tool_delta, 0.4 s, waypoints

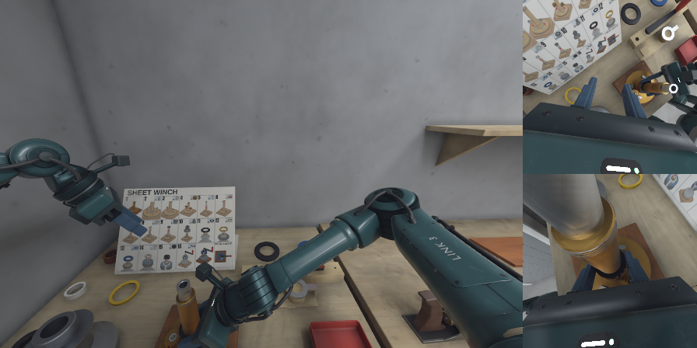R -153 449 250, -70 71 10, 13 -1 99, 51. L -298 255 353, 36 87 34, 69 -1 -72, 46. Base. Head -18 19. Camera 541, 0 33 94, 100 0 0

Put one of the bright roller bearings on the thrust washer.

R500500500500500500490 L500500500 B500500500
